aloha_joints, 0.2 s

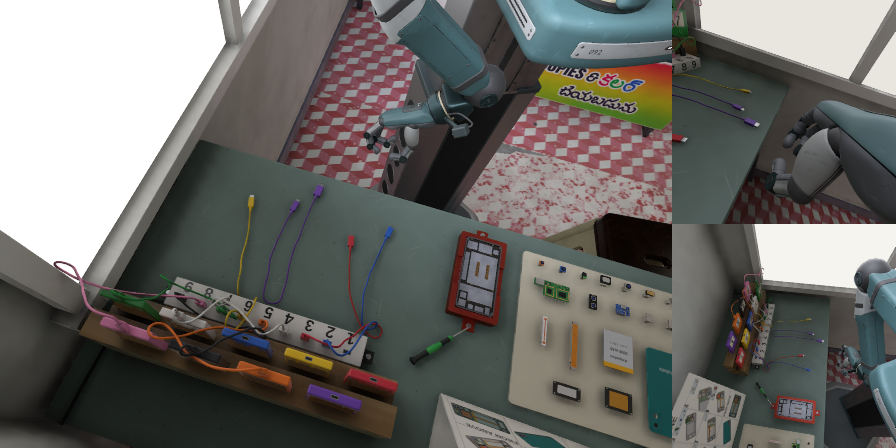R joints 95 91 138 -98 36, 70 -258 871, 33 -30 -89, -54 -84 9, 10, tips 18 29 107, 18 65 108, 6 44 74. Torso joints 863. Base. Camera 558 -503 1599, -43 15 -89, 18 98 7
[1.657, 1.597, 2.405, -1.706, 0.624, 0.10, 0.018, 0.029, 0.107, 0.018, 0.065, 0.108, 0.006, 0.044, 0.074, 0.863, 0.000, 0.000, 0.000]

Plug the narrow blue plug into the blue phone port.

[1.645, 1.597, 2.404, -1.706, 0.630, 0.10, 0.018, 0.029, 0.107, 0.018, 0.065, 0.108, 0.006, 0.043, 0.074, 0.863, 0.014, 0.000, 0.000]
